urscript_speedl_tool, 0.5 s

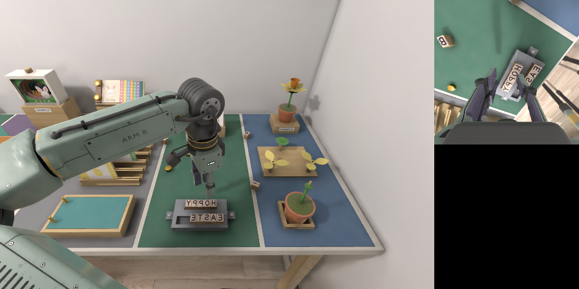R -30 430 332, 0 100 -1, 43 -1 -90, 40. Base. Camera 514, 0 66 75, 100 0 0

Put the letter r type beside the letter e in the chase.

speedl(in_tool([0.225, -0.154, -0.004, 0.00, 0.00, -1.72]), a=5)
rq_move(171)
set_base([0.000, 0.000, 0.000])
